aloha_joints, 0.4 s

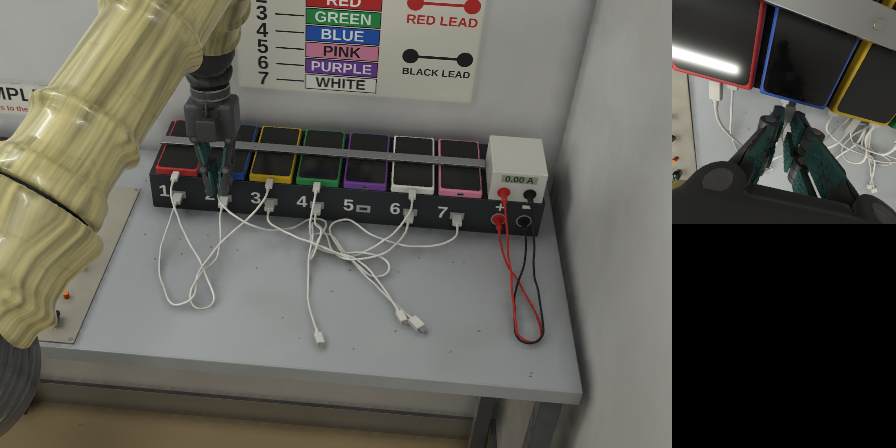R joints 119 6 26 89 -41 -50 25, 775 -78 99, -13 -10 -99, 28 -96 6, 11. Torso joints 724. Base. Camera -232 -666 974, 72 27 -64, 37 -93 3
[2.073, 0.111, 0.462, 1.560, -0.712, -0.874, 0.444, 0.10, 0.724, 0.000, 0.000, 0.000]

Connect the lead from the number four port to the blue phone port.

[2.069, 0.111, 0.465, 1.550, -0.713, -0.874, 0.433, 0.00, 0.724, 0.000, 0.000, 0.000]
